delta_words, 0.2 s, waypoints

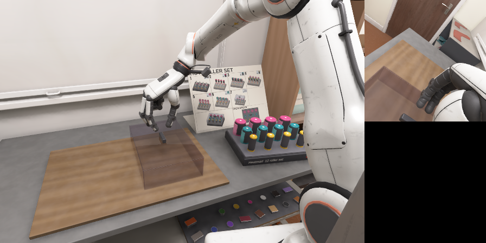R -67 380 685, 0 100 0, -94 0 -33, 28, tips 22 41 177, 34 91 178, 9 91 178, -15 57 94, -31 56 85. Base. Camera 540, 1 47 88, 100 -2 0

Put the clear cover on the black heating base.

R right 2 down 22 near 2 tipaway 0 close 1t500500500i500500500m500500500r500500500l500500499 B500500500
